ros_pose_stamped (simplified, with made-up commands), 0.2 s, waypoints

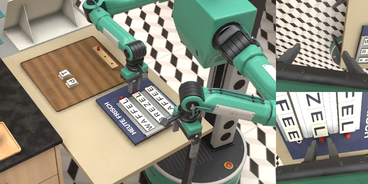R 418 48 52, 0 1 -100, 98 21 0, 27. L 453 530 252, -1 0 -100, 0 -100 0, 110. Base. Camera 1032 1350 1421, -32 -65 -69, -91 40 4
right_pose: {position: {x: 0.4185, y: 0.0476, z: 0.0519}, orientation: {x: -0.630, y: -0.777, z: -0.002, w: 0.004}}
right_gripper: {position: 0.0265}
left_pose: {position: {x: 0.4529, y: 0.5303, z: 0.2518}, orientation: {x: -1.000, y: 0.000, z: 0.004, w: 0.002}}
left_gripper: {position: 0.1100}
base: {forward: 0.0000, left: 0.0000, turn_left: 0.000}

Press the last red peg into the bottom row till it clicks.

right_pose: {position: {x: 0.4182, y: 0.0478, z: 0.0611}, orientation: {x: -0.630, y: -0.777, z: -0.002, w: 0.004}}
left_pose: {position: {x: 0.4529, y: 0.5302, z: 0.2517}, orientation: {x: -1.000, y: 0.000, z: 0.004, w: 0.002}}
base: {forward: 0.0000, left: 0.0001, turn_left: 0.000}
